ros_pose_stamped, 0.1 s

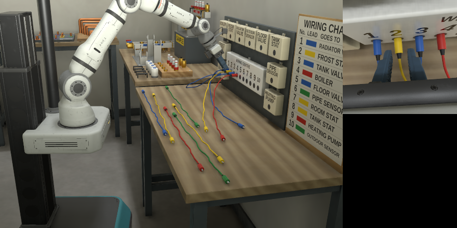R 711 280 150, 55 10 -83, 18 -98 0, 23. Base. Camera 417 -1463 526, 2 94 -33, 100 -2 0
pose: {position: {x: 0.7110, y: 0.2803, z: 0.1499}, orientation: {x: -0.952, y: -0.088, z: -0.291, w: 0.025}}
gripper: {position: 0.0234}
base: {forward: 0.0000, left: 0.0000, turn_left: 0.000}

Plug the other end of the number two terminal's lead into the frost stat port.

pose: {position: {x: 0.6800, y: 0.2560, z: 0.1716}, orientation: {x: -0.956, y: -0.029, z: -0.292, w: 0.007}}
base: {forward: 0.0002, left: 0.0000, turn_left: 0.000}
